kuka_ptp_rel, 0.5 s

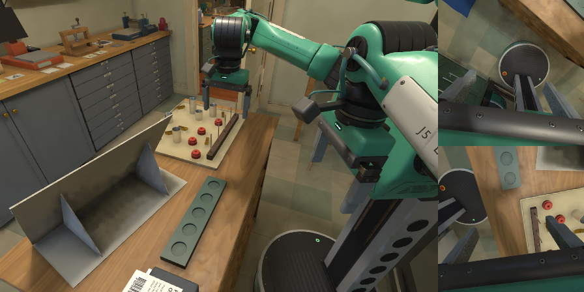R joints 107 39 -87 115 -72 97 13, 483 -130 281, -1 0 -100, 90 -43 0, 110. L joints 111 54 -72 136 124 -104 88, 333 210 329, 0 0 -100, 0 -100 0, 110. Torso joints 648. Base. Camera 557 487 614, -8 -80 -60, -100 7 3

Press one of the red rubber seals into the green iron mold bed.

R: PTP_REL {A1 -4.17, A2 6.91, A3 -2.62, A4 -0.56, A5 -5.84, A6 -2.18, A7 -1.36}
R: GRIP(52.4)
L: PTP_REL {A1 -0.02, A2 0.07, A3 0.01, A4 0.01, A5 -0.01, A6 -0.01, A7 -0.06}
